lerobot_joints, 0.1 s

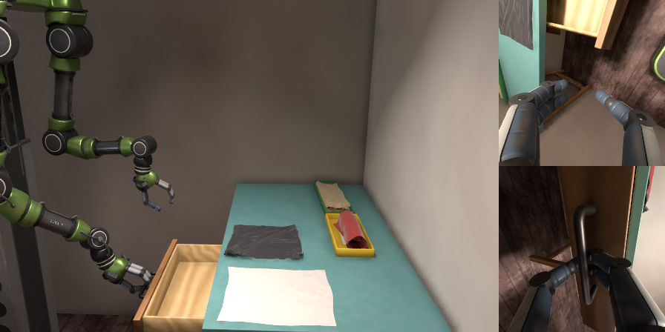R joints -36 -15 68 -21 -37 51, 400 -106 717, 88 0 -47, 47 0 88, 0, tips 0 -3 143, 12 2 145, -12 3 144. L joints -9 -20 115 3 -102 20, 390 189 891, 52 9 -85, -84 -14 -53, 40, tips 0 29 146, 12 -28 146, -12 -28 146. Torso joints 750. Base. Camera 797 -1313 1491, -5 96 -28, 100 5 -1
{"right_j1.pos": -36.2, "right_j2.pos": -15.0, "right_j3.pos": 68.4, "right_j4.pos": -21.1, "right_j5.pos": -37.3, "right_j6.pos": 51.1, "right_grip.pos": 0, "right_thumb_x.pos": 0.0, "right_thumb_y.pos": -2.9, "right_thumb_z.pos": 142.7, "right_index_x.pos": 11.5, "right_index_y.pos": 2.3, "right_index_z.pos": 144.7, "right_middle_x.pos": -11.5, "right_middle_y.pos": 2.6, "right_middle_z.pos": 144.5, "left_j1.pos": -9.5, "left_j2.pos": -19.5, "left_j3.pos": 114.6, "left_j4.pos": 2.5, "left_j5.pos": -102.5, "left_j6.pos": 19.7, "left_grip.pos": 32, "left_thumb_x.pos": 0.0, "left_thumb_y.pos": 29.3, "left_thumb_z.pos": 145.5, "left_index_x.pos": 11.5, "left_index_y.pos": -27.7, "left_index_z.pos": 146.3, "left_middle_x.pos": -11.5, "left_middle_y.pos": -27.9, "left_middle_z.pos": 146.3, "t1.pos": 749.6, "forward.pos": 0.0, "left.pos": 0.0, "turn_left.pos": 0.0}

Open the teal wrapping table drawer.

{"right_j1.pos": -37.8, "right_j2.pos": -16.2, "right_j3.pos": 69.8, "right_j4.pos": -21.5, "right_j5.pos": -37.8, "right_j6.pos": 52.8, "right_grip.pos": 0, "right_thumb_x.pos": 0.0, "right_thumb_y.pos": 13.5, "right_thumb_z.pos": 132.8, "right_index_x.pos": 11.5, "right_index_y.pos": -9.9, "right_index_z.pos": 137.7, "right_middle_x.pos": -11.5, "right_middle_y.pos": -9.1, "right_middle_z.pos": 137.6, "left_j1.pos": -9.5, "left_j2.pos": -19.6, "left_j3.pos": 114.6, "left_j4.pos": 2.5, "left_j5.pos": -102.4, "left_j6.pos": 19.7, "left_grip.pos": 32, "left_thumb_x.pos": 0.0, "left_thumb_y.pos": 29.9, "left_thumb_z.pos": 145.2, "left_index_x.pos": 11.5, "left_index_y.pos": -27.8, "left_index_z.pos": 146.3, "left_middle_x.pos": -11.5, "left_middle_y.pos": -28.0, "left_middle_z.pos": 146.2, "t1.pos": 749.8, "forward.pos": 0.1, "left.pos": 0.0, "turn_left.pos": 0.0}
